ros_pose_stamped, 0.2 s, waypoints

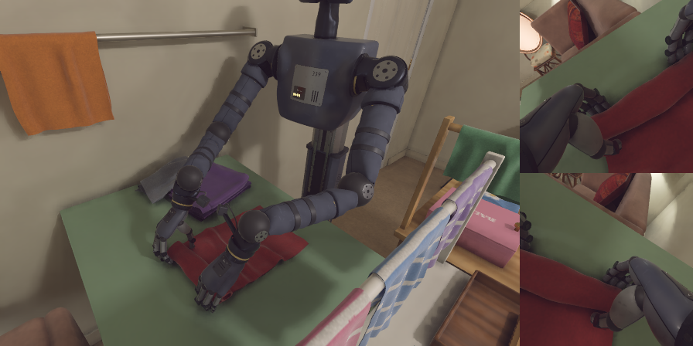R 635 -64 821, -9 19 -98, 98 -17 -12, 59, tips 15 10 124, 21 84 126, 4 84 125, -13 85 122, -28 87 109. L 645 106 822, -15 -15 -98, -98 17 13, 57, tips 15 -11 124, 21 -83 126, 4 -83 125, -12 -84 122, -28 -85 109. Base. Camera 918 458 1441, -66 -54 -53, -64 76 3
right_pose: {position: {x: 0.6349, y: -0.0640, z: 0.8215}, orientation: {x: -0.764, y: -0.637, z: -0.028, w: 0.103}}
right_gripper: {position: 0.0589}
right_thumb: {thumb_x: 0.0150, thumb_y: 0.0100, thumb_z: 0.1245}
right_index: {index_x: 0.0211, index_y: 0.0838, index_z: 0.1257}
right_middle: {middle_x: 0.0041, middle_y: 0.0841, middle_z: 0.1253}
right_ring: {ring_x: -0.0126, ring_y: 0.0849, ring_z: 0.1217}
right_little: {little_x: -0.0279, little_y: 0.0868, little_z: 0.1091}
left_pose: {position: {x: 0.6449, y: 0.1060, z: 0.8219}, orientation: {x: 0.645, y: -0.756, z: 0.008, w: 0.107}}
left_gripper: {position: 0.0575}
left_thumb: {thumb_x: 0.0149, thumb_y: -0.0106, thumb_z: 0.1242}
left_index: {index_x: 0.0210, index_y: -0.0830, index_z: 0.1257}
left_middle: {middle_x: 0.0039, middle_y: -0.0831, middle_z: 0.1252}
left_ring: {ring_x: -0.0123, ring_y: -0.0838, ring_z: 0.1219}
left_little: {little_x: -0.0277, little_y: -0.0852, little_z: 0.1091}
base: {forward: 0.0000, left: 0.0000, turn_left: 0.000}

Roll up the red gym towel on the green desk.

right_pose: {position: {x: 0.6348, y: -0.0644, z: 0.8213}, orientation: {x: -0.764, y: -0.636, z: -0.029, w: 0.103}}
right_gripper: {position: 0.0554}
right_thumb: {thumb_x: 0.0150, thumb_y: 0.0128, thumb_z: 0.1245}
right_index: {index_x: 0.0211, index_y: 0.0808, index_z: 0.1257}
right_middle: {middle_x: 0.0041, middle_y: 0.0812, middle_z: 0.1253}
right_ring: {ring_x: -0.0126, ring_y: 0.0819, ring_z: 0.1217}
right_little: {little_x: -0.0279, little_y: 0.0838, little_z: 0.1091}
left_pose: {position: {x: 0.6451, y: 0.1061, z: 0.8218}, orientation: {x: 0.646, y: -0.756, z: 0.008, w: 0.106}}
left_gripper: {position: 0.0576}
left_thumb: {thumb_x: 0.0148, thumb_y: -0.0107, thumb_z: 0.1242}
left_index: {index_x: 0.0210, index_y: -0.0828, index_z: 0.1257}
left_middle: {middle_x: 0.0039, middle_y: -0.0834, middle_z: 0.1252}
left_ring: {ring_x: -0.0123, ring_y: -0.0798, ring_z: 0.1219}
left_little: {little_x: -0.0277, little_y: -0.0822, little_z: 0.1091}
base: {forward: -0.0001, left: 0.0000, turn_left: 0.000}
